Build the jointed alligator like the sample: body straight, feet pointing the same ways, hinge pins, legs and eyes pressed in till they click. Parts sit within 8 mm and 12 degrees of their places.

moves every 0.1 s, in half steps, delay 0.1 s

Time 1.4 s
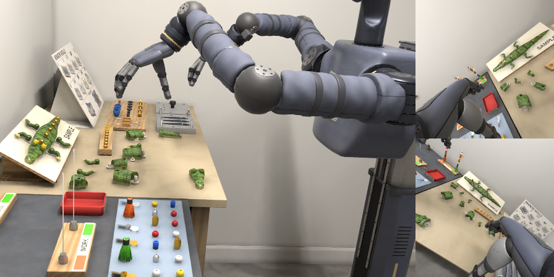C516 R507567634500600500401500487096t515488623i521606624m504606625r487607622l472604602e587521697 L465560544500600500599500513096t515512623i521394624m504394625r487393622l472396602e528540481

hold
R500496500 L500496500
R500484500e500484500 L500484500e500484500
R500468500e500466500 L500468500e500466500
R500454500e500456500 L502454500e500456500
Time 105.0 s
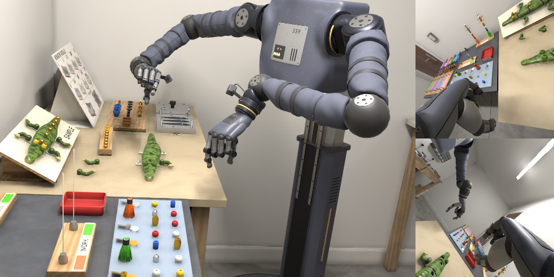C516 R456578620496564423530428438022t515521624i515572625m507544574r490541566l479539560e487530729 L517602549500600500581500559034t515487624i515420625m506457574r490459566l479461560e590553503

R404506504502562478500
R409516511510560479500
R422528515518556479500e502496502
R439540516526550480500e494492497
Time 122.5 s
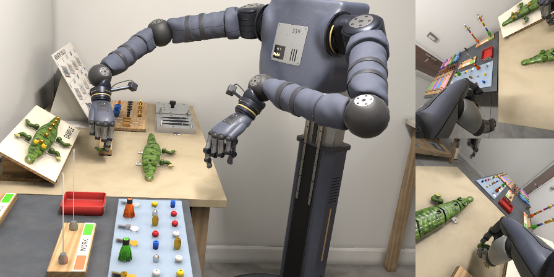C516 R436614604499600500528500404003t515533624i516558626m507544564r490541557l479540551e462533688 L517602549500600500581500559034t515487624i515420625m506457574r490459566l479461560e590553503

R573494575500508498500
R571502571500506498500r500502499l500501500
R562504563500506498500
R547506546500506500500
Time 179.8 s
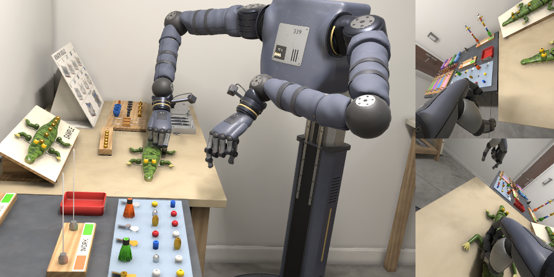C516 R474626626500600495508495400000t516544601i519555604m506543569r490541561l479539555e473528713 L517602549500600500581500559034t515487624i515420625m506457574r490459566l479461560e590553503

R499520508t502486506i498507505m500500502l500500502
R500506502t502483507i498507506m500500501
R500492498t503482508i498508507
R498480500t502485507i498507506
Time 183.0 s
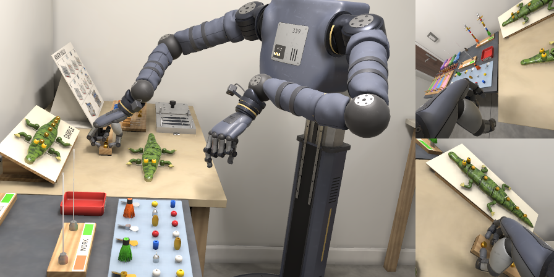C516 R427624617495600499402495483012t517528606i517566608m506543575r490541566l479539560e470548696 L517602549500600500581500559034t515487624i515420625m506457574r490459566l479461560e590553503

Rt500504499i501493498m500500497r500500497l500500497
Rt500505499i501493498m500500497l501500497
Rt501506499i501494498m500500497r500500497
Rt501505499i501495499m500500497r500500497l501501497
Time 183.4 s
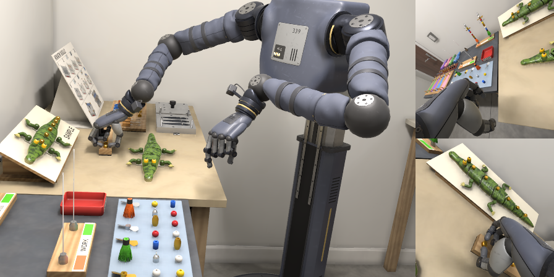C516 R427624617496600499402496483005t517531605i518560606m506543571r490541563l479539557e470548696 L517602549500600500581500559034t515487624i515420625m506457574r490459566l479461560e590553503

Rt501504499m500500497
Rt500504499i500496499m500500497r500500497
Rt500505499i500495499m500500497r500500497l500500498
Rt500505499m500500497l500500498
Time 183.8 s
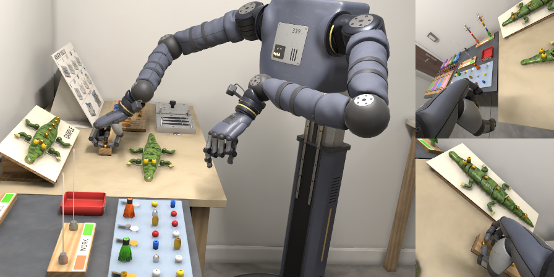C516 R427624617496600499402496483001t518534605i519558606m506543567r490541559l479540554e470548696 L517602549500600500581500559034t515487624i515420625m506457574r490459566l479461560e590553503

Ri501494498m500500497r500501497
Rl500501499
Rm500501498l500501499
hold
R500494500m500501499r499501499l500501499
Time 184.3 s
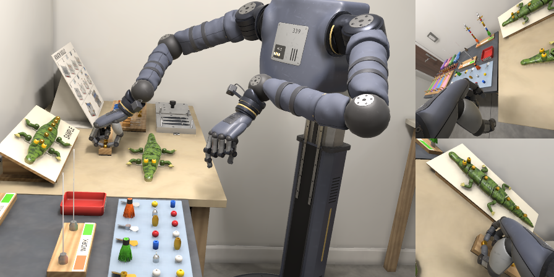C516 R427624617496600499402496483002t518534605i518558607m506544564r491541557l479541552e470548697 L517602549500600500581500559034t515487624i515420625m506457574r490459566l479461560e590553503

R500484500
R498476500t500506498i501493497m500501499r499501499
R502474500t500504498i501495498r500501499
R515474492502502500500t500502499i500497499m500501500r500501500
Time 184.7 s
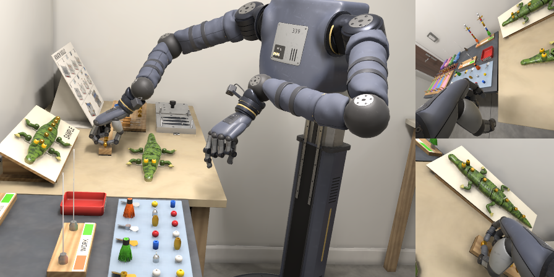C516 R427620617496600499402496483002t517534606i518557607m506545563r490542556l478541551e469547698 L517602549500600500581500559034t515487624i515420625m506457574r490459566l479461560e590553503

R534476479m500500502r500500501l500500501
R559484461500504498500i501497498r500499502e492510472
R582492447500506500500m500499502l501499502e491520456
R595496439500506500500i501496498
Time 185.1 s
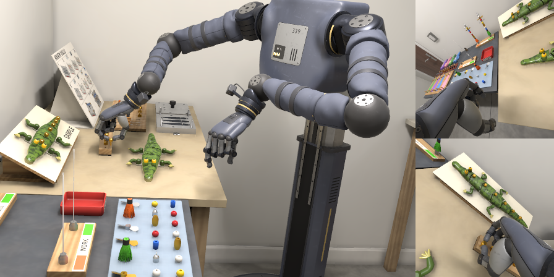C516 R437616611496600499401496486002t517534606i519558607m506545564r490542557l478541552e468549692 L517602549500600500581500559034t515487624i515420625m506457574r490459566l479461560e590553503

R597494439500508500500t500503499
R595494443500508500500
R588496446500506500500e504536428
R563502460502504498500e504524442
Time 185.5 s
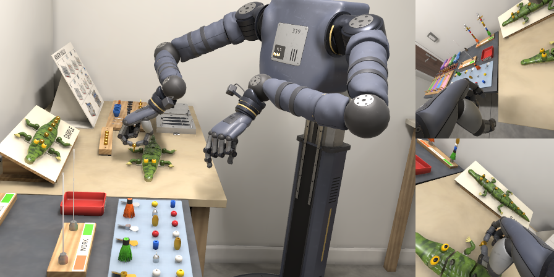C516 R457615599496600499401496491002t517534606i519558607m506544565r490542558l479540553e469557678 L517602549500600500581500559034t515487624i515420625m506457574r490459566l479461560e590553503

R538506476
R518506489500502500500l500501500
hold
hold
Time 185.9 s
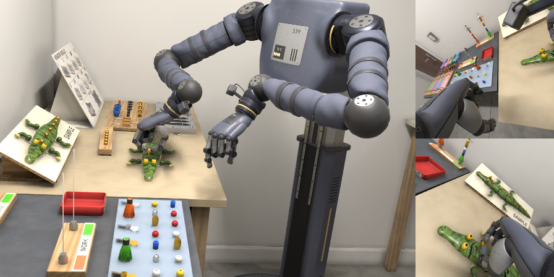C516 R465616594496600500400496493002t517534606i519558607m506544565r490542558l479541553e470560673 L517602549500600500581500559034t515487624i515420625m506457574r490459566l479461560e590553503

Rr500501499l500500499
R500502500
R505508497
R509516495500500502500
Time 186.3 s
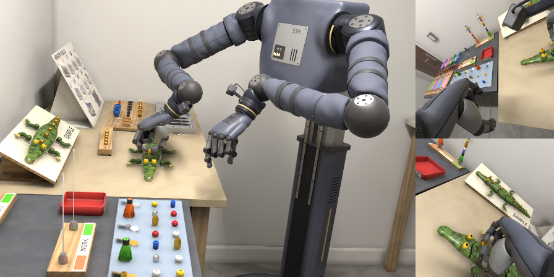C516 R465616594496600500400496493002t517534606i519558607m506544565r490543557l478541552e470560673 L517602549500600500581500559034t515487624i515420625m506457574r490459566l479461560e590553503

R507520497
R502518500500500502500
R500512500
R500508500
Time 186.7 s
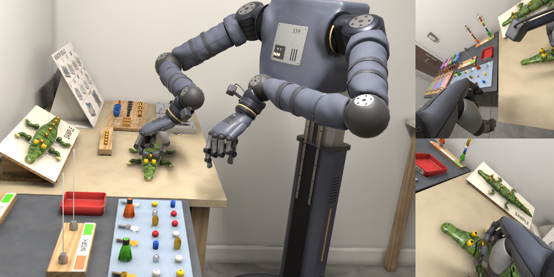C516 R466620593494600500400494493002t517534606i519557607m506544565r490543557l478541552e471562672 L517602549500600500581500559034t515487624i515420625m506457574r490459566l479461560e590553503

Rt501504498m500500499
Ri501495498m500501499
Rt501505498r500500499
Rt501506498i501494497m500501499l500501499
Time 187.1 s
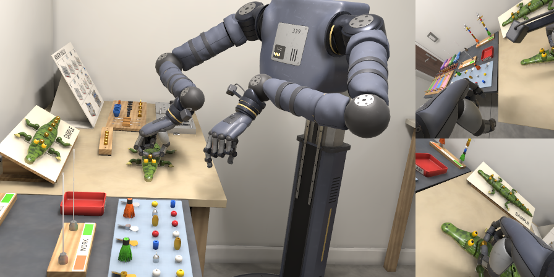C516 R466620593494600499400494493002t517534606i519557607m506545564r490543557l478541552e471562672 L517602549500600500581500559034t515487624i515420625m506457574r490459566l479461560e590553503

Rt501509496i501491495
R500506502t502516492i502485491m500499501r500500501l501500500
R500508502t503522487i504480486m500499500
R502512502r499500500
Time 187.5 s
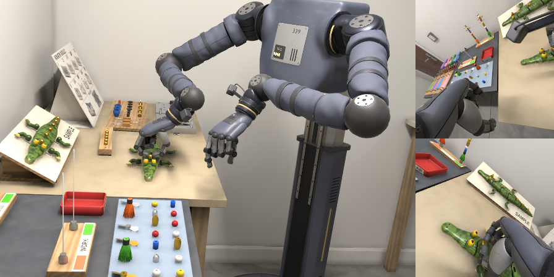C516 R466620593494600499400494493002t517534606i519557607m506544564r490542557l478541551e471562672 L517602549500600500581500559034t515487624i515420625m506457574r490459566l479461560e590553503

R502512502t503522486
R500512502m500501499r500501499l500500499
hold
hold
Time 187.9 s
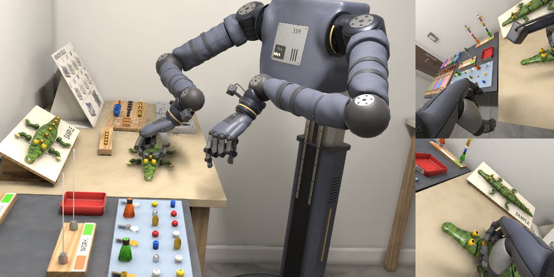C516 R466621593494600499400494493002t517534606i519558607m506545563r490543556l478541551e471562672 L517602549500600500581500559034t515487624i515420625m506457574r490459566l479461560e590553503

hold
R502512502t505529479i506474478
R502514502t506531476i507472476
R502516502
R501516504
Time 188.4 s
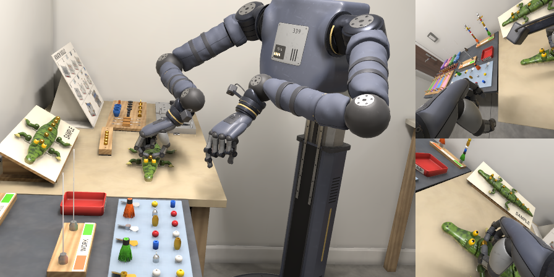C516 R466621593494600499400494493002t517535606i518558607m506545563r490543556l478541551e471563672 L517602549500600500581500559034t515487624i515420625m506457574r490459566l479461560e590553503

hold
hold
R500516502t504529478i508470475
hold
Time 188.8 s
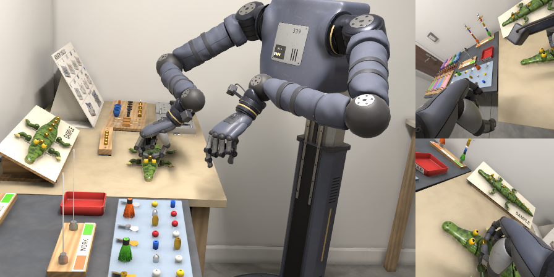C516 R466621593494600499400494493001t518537605i518560607m506545563r490543556l478541551e471563672 L517602549500600500581500559034t515487624i515420625m506457574r490459566l479461560e590553503

R500518502
hold
hold
R498508502
R496502501
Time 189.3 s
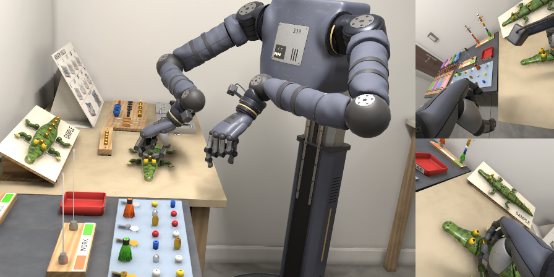C516 R467621593494600499400494493000t518537605i518560607m506545563r490543556l478541551e472563672 L517602549500600500581500559034t515487624i515420625m506457574r490459566l479461560e590553503

R496500501
hold
hold
Rt503522484i506474482
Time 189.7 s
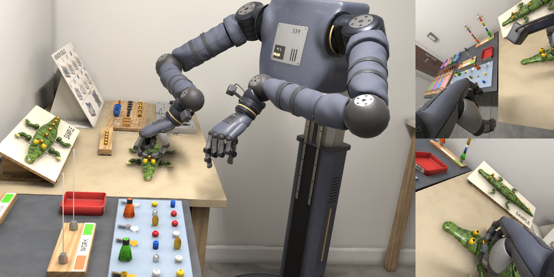C516 R466621593494600500400494493000t518538606i518560608m506545563r490543556l478541551e471563672 L517602549500600500581500559034t515487624i515420625m506457574r490459566l479461560e590553503

Rt501508495i502490495
Rt500499500i500501500
Rt500498500i500503500
Rt500497500i499504500
Rt500495500i499504500
Rt499493500i499505500m500499505r500498504l500500503
